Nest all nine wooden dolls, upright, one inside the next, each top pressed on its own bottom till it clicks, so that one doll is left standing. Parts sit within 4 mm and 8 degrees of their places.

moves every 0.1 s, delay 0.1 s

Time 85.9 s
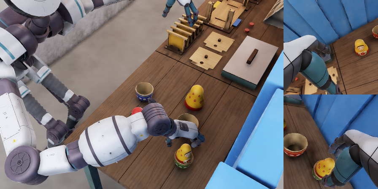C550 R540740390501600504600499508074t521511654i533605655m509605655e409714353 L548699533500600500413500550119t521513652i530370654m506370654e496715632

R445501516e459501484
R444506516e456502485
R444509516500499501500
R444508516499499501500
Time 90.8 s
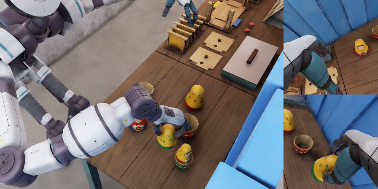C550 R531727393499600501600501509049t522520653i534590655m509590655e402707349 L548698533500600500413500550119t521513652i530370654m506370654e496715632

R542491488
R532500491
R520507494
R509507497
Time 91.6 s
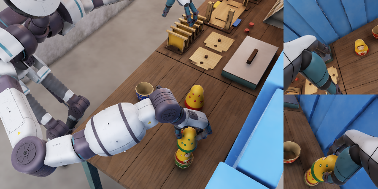C550 R548726389500600500600500508049t522520653i534590655m509590655e417705356 L548698533500600500413500550119t521513652i530370654m506370654e496715632

R500513500498500499500t500513498i500495499m500493497
R499526501497500499500t501516497i500493499m500492497e494511498
R499540501498500499500e493517498
R499548499i499493499m499491498e492520498
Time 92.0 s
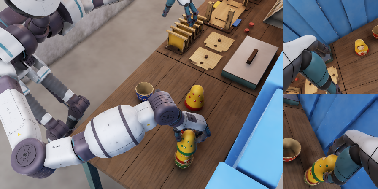C550 R548733389501600497600499509048t521521653i534589655m509589654e416707356 L548698534500600500413500550119t521513652i530370654m506370654e496715632

R500545499
R500534500
R500522501
R500515500
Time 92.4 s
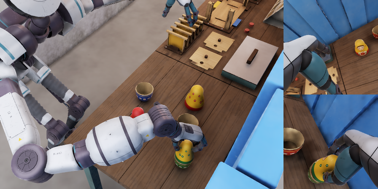C550 R548749389502600497600499509047t521521653i534589655m508589654e413715355 L548699533500600500413500550119t521513652i530370654m506370654e496715632

R500510500
R500508500
hold
R500507499
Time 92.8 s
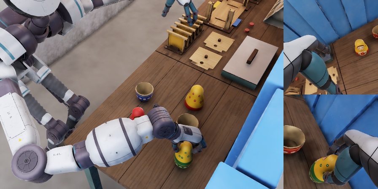C550 R548752389502600497600498509047t521521653i534589655m508589654e413717355 L548698534500600500413500550119t521513652i530370654m506370654e496715632

hold
hold
R500497500t501514499i499494499
R499485502t501513499m501492498
R496467510500499500500t500512499i499495499e502483498
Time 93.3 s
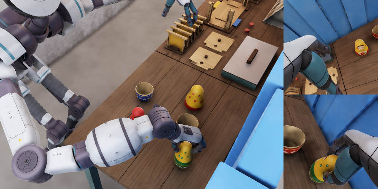C550 R548751389502600497600499509047t521521653i534589655m508589654e413717355 L548699534500600500413500550119t521513652i530370654m506370654e496715632

R492454521m500493498e504477498
R486455533499499500500m500493498e504480499
R482467543500498501500e504486500
R481476548t501512499e504490501
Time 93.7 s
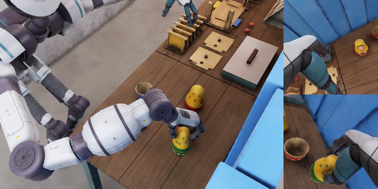C550 R543735399502600496599498510048t521521653i534589655m509589654e414710355 L548698534500600500413500550119t521513652i530370654m506370654e496715632

R480483550500498501500e507493503
R479486552e507494503
R478489552500499500500e508496504
R477491553501498500500e511496506
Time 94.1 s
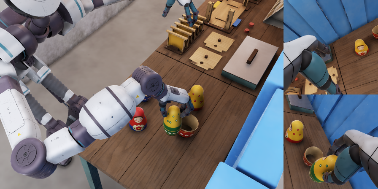C550 R535728419502600496599498512048t521520654i534589655m509589654e416707355 L548699533500600500413500550119t521513652i530370654m506370654e496715632

R478494553501498501500e514496508
R478496553e517496510
R478498553500499501500e518497511
R478500554500498501500e520498513
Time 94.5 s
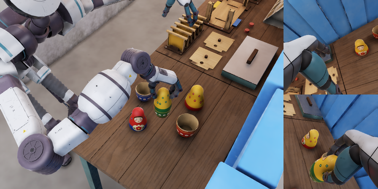C550 R525725441502600497599498514048t522520654i534589655m509589654e421705358 L548699533500600500413500550119t521513652i530370654m506370654e496715632

R478501553500498501500e521498514
R478503553500498500500e523499517
R478505553e524500518
R480505550500498501500
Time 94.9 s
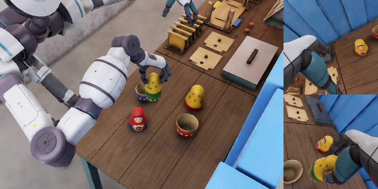C550 R516726463503600497599498516048t522520654i534589655m509589654e430704364 L548699533500600500413500550119t521513652i530370654m506370654e496715632

R481505545
R485505535
R490505524
R495503512
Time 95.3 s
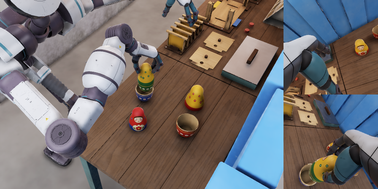C550 R509728480502600496598499518048t522520654i534589655m509589654e439705372 L548699534500600500413500550119t521513652i530370654m506370654e496715632

hold
hold
R500500500
R500500500500499500500
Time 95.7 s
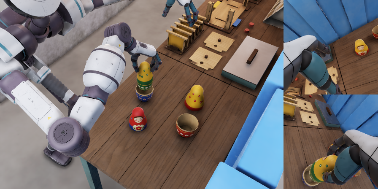C550 R508729482502600497598499518048t522520654i534589655m509589654e441705374 L548699533500600500413500550119t521513652i530370654m506370654e496715632

hold
hold
hold
hold
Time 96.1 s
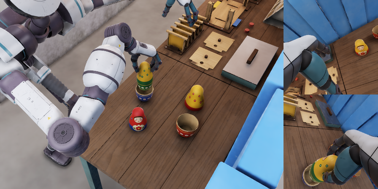C550 R508729482502600497598499518048t522520654i534589655m509589654e441706374 L548699533500600500413500550119t521513652i530370654m506370654e496715632

hold
R500512501501500501500
R500526502e496514498
R500537501
R500537500
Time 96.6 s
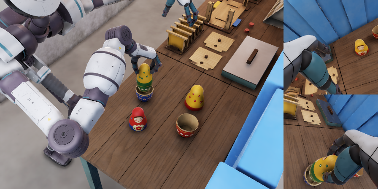C550 R508734482501600498598500519048t522520654i534589655m509589654e440709374 L548699534500600500413500550119t521513652i530370654m506370654e496715632

R500532499
R500522499
R500514500
R500510501
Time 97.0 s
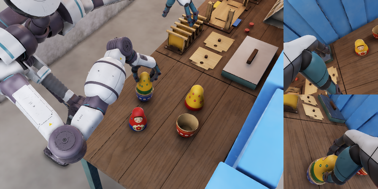C550 R508747482501600498598500518048t522520654i534588655m509589654e438717373 L548699533500600500413500550119t521513652i530370654m506370654e496715632

R500505500i499496500
R500502500
hold
hold
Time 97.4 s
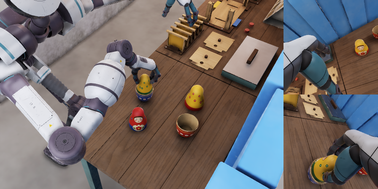C550 R508750482501600498598499518048t522521654i534589655m509589654e437719373 L548698533500600500413500550119t521513652i530370654m506370654e496715632

hold
R500502500t500506499i500498499m500497499
Rt500501500i500499500m500499500
Rt500499500i500501500m500501500
hold
R500501500t500499500i500501500m500501500
R500499500t500499500i500502500m500501500
R500497500t500495500i500506500m500506500e501495499
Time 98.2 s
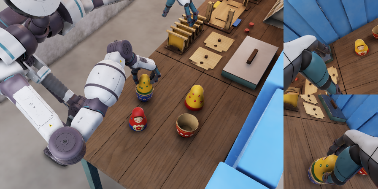C550 R508750482501600498598499518052t521518654i534590655m509590654e437719373 L548699533500600500413500550119t521513652i530370654m506370654e496715632

R500495500t500493500i499511500m500511500e501493499
R500489498t500492500i499511500m500512500
R501483495t500492500i500511500m500511500
R504478482501500500500t500494500i500508500m500508500
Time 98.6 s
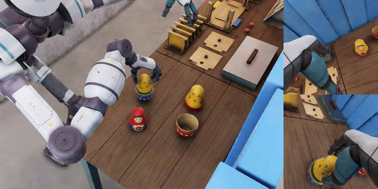C550 R508748482501600498598499518069t521512654i533601655m509601654e438716373 L548698533500600500413500550119t521513652i530370654m506370654e496715632

R507477467
R508487454501500501500t500500499i500502499
R505499448501500501500e464499472
R495508447t500501500e456502469
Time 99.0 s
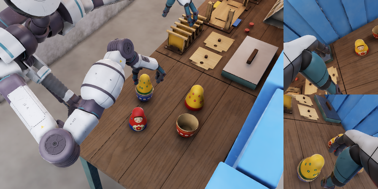C550 R511740470501600498598499519082t521507653i534608655m509609654e431713367 L548698534500600500413500550119t521513652i530370654m506370654e496715632

R486508450501501500500e452504470
R477508456e451505473
R475508462501500500500e453504477
R479508472
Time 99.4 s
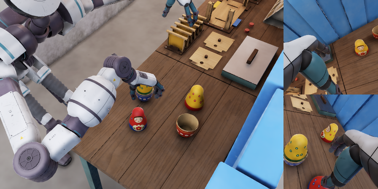C550 R506743450500600500598500518081t521508653i534609654m509609654e412714354 L548698533500600500413500550119t521513652i530370654m506370654e496714632

R486508481501500501500
R493505491
R498502497
hold
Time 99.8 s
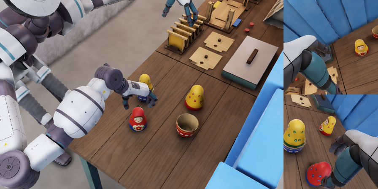C550 R499746441500600501598500518081t521508653i534609654m509609654e400716349 L548698533500600500413500550119t521513652i530370654m506370654e496715632

hold
R500513499t500501500i500497500m500498500
R500526499t500504500i500494500m500495500
R499539499i500494500
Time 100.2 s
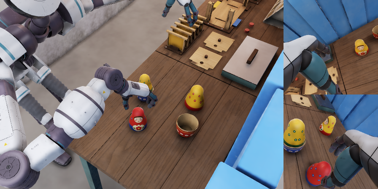C550 R499748441500600501598500518080t521508653i534608654m509608654e400717349 L548698534500600500413500550119t521513652i530370654m506370654e496714632

R500541500t500504500i500494500m500495500e492519502
R499532500t500504500i500494500m500495500
R500516500t500504500i500495500m500495500
Rt500504500i500495500m500495500
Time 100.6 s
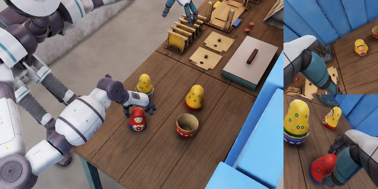C550 R499763441500600501598500518068t522512653i534600654m509602655e397724350 L548699533500600500413500550119t521513652i530370654m506370654e496714632

Rt500504500i500495500m500495500
Rt500504500m500495500
Rt500499500i500501500m500495500
Rt500499500i500501500m500495500
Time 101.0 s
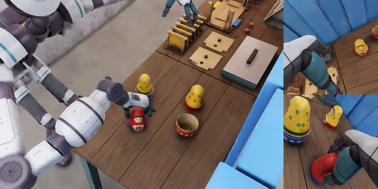C550 R499764441500600501598500518058t521516653i534595654m509595655e396725350 L548699533500600500413500550119t521513652i530370654m506370654e496714632

Rt500503500i500499500m500499500
Rt500508499i500497500m500499499
hold
Ri500497500m500497499
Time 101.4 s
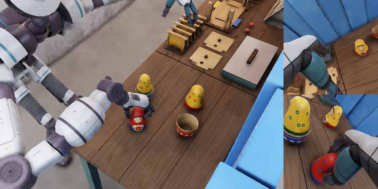C550 R499764441500600501598500518057t522517653i534595654m509594655e396725350 L548699533500600500413500550119t521513652i530370654m506370654e496714632

hold
hold
R500491500
R500480501
R501465505
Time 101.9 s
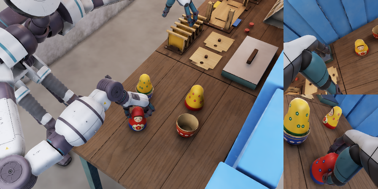C550 R499762441500600501598500518057t521517653i534595655m509594654e396724350 L548699533500600500413500550119t521513652i530370654m506370654e496714632

R502456510e518476501
R504451516e525473504
R505452520e529474507
R505454524e532476510
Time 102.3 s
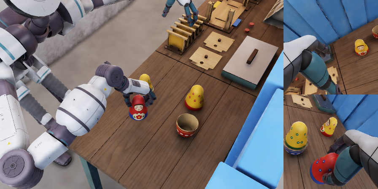C550 R500744446500600501598500518057t521517653i534595655m509594654e403716350 L548698533500600500413500550119t521513652i530370654m506370654e496715632

R506456526e533475512
R506458529e534475515
R507460532e536475518
R508467537e538477522
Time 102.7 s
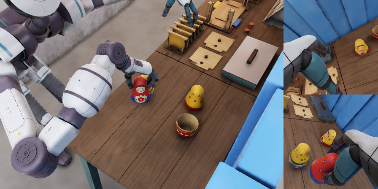C550 R502726457500600501598500518057t521517653i534595655m509594654e416706356 L548698533500600500413500550119t521513652i530370654m506370654e496715632

R510475541
R510486544
R509497542500500499500
R507503533
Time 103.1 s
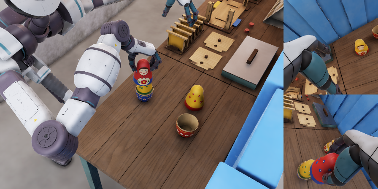C550 R506717474500600501598500518057t521517653i534595655m509594654e433698366 L548699534500600500413500550119t521513652i530370654m506370654e496714632

R505505522
R502504511
hold
hold
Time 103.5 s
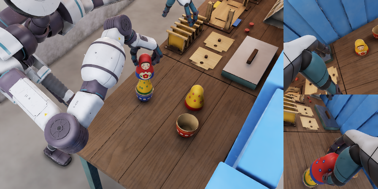C550 R508719482501600501598499518057t521517653i534595655m509594654e441698373 L548699533500600500413500550119t521513652i530370654m506370654e496714632

hold
R500512500501500500500t501508500i499496500m500496500e497506497
R500527500502500499500t501513499i499493499m500494499e494516496
R500542500t501516498i499492498m500492498e492526495
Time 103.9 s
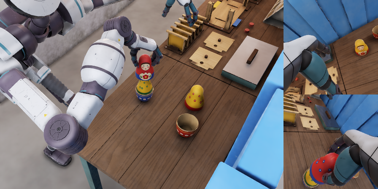C550 R508722482501600502598499518056t521518653i534594655m509594655e440699373 L548699534500600500413500550119t521513652i530370654m506370654e496714632

R500548499i499492499e492530497
R500547500t501517498i499491499m500491498e493529498
R500540500500500500500e494524499
R500529500
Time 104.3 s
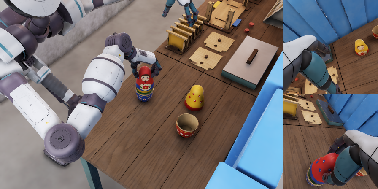C550 R508740482501600503598498518055t522518653i534594655m509593654e437710371 L548699533500600500413500550119t521513652i530370654m506370654e496715632

R499521500
R500514500
R500511500
hold
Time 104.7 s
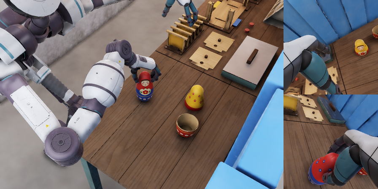C550 R508747482502600503598498518055t521518653i533594655m509593654e435716371 L548698533500600500413500550119t521513652i530370654m506370654e496715632

hold
hold
R500499500
R501488498t501515498i500492499m500493498
R509475490
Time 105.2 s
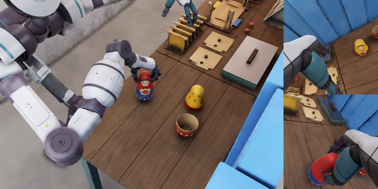C550 R508747482501600503598498518055t521518653i534594655m509593655e436716371 L548699533500600500413500550119t521513652i530370654m506370654e496715632

R518465479i499493499e497476493
R525465471e494476491
R529470467t501514499m500493499e494482493
R531476466e493487492
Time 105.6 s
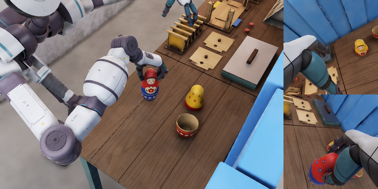C550 R516734473501600502598498518055t521518653i534594655m509593654e434708369 L548698533500600500413500550119t521513652i530370654m506370654e496715632

R532479464e494489493
R533481463e495490495
R533483463e496492496
R533486463e497493497
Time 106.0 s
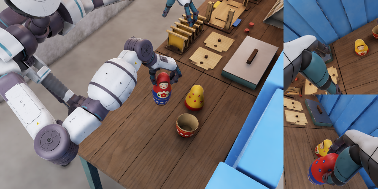C550 R529726458501600502598499518055t521518653i534594655m509593655e432704366 L548698533500600500413500550119t521513652i530370654m506370654e496715632

R533490462e499496499
R534493462e500497500
R533496462e503498502
R532497464e503498502
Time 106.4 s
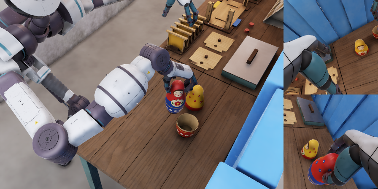C550 R543723443500600503598499518055t521518653i534594655m509593655e432701366 L548699533500600500413500550119t521513652i530370654m506370654e496714632

R529498467e504499503
R523500475e503500503
R516502483e502501502
R507501491
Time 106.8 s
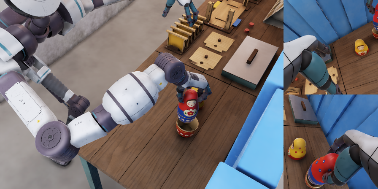C550 R555723430500600503598499518055t521518653i534594655m509593655e434701367 L548699533500600500413500550119t521513652i530370654m506370654e496715632

R502500497
R500499500500500499500
hold
hold
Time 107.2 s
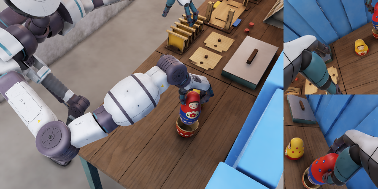C550 R556723429501600503598498518055t521518653i534594655m509593655e434701368 L548698533500600500413500550119t521513652i530370654m506370654e496715632

hold
hold
R499512500499500500500
R499525500498500500500
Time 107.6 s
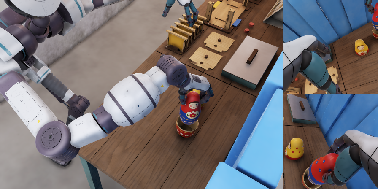C550 R556723429501600502598498518055t521518653i534594655m509593655e434701367 L548699533500600500413500550119t521513652i530370654m506370654e496715632

R500539499
R500543499e494520498
R500539500e494517498
R500526500
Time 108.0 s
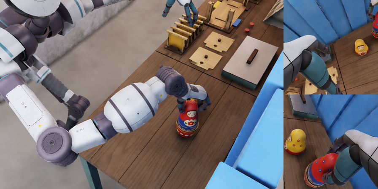C550 R556739429501600501598499518055t521518653i534594655m509593655e432708367 L548699533500600500413500550119t521513652i530370654m506370654e496715632

R500516501
R499511501
R499507500
R500503499
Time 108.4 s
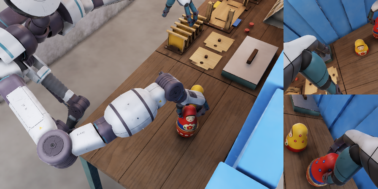C550 R556746429501600501598499518055t521518653i534594655m509593655e431713367 L548699533500600500413500550119t521513652i530370654m506370654e496715632

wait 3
R500501500t500507500i500497500m500497499
R500502500t501500500i500499500m500499500
Rt500499500i500501500m500501500
hold
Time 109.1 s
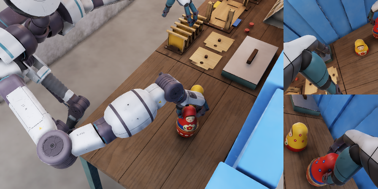C550 R556746429501600501598498518057t521516654i534594655m509593655e431713367 L548698533500600500413500550119t521513652i530370654m506370654e496715632

R500501500i500501500m500501500
R500499500t500499500i500501500m500501500
R500497500t500495500i500506500m500506500
R500494501t500492500i500509500m500511500
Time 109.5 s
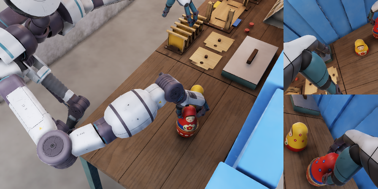C550 R556747429501600501598499518060t521515654i534596655m509595655e431713367 L548699533500600500413500550119t521513652i530370654m506370654e496715632

R500488502t500491500i500511500m500512500
R500482505t500492500i500510500m500511500
R499476519i500508500
R498475536t500498500e518484512
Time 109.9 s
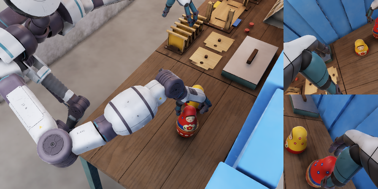C550 R556741430501600501598498518084t521505654i534609655m509610655e432711367 L548699533500600500413500550119t521513652i530370654m506370654e496715632

R500486550499500501500e522487517
R504501555e526495523
R514511554e530502530
R523511550e532502535
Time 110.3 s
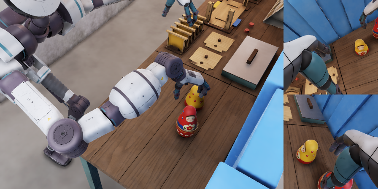C550 R556737451501600500598499518088t521504654i534612655m509611655e440707374 L548698534500600500413500550119t521513652i530370654m506370654e496715632

R530511544e533500538
R531511538500500500500
R526509527
R518508517
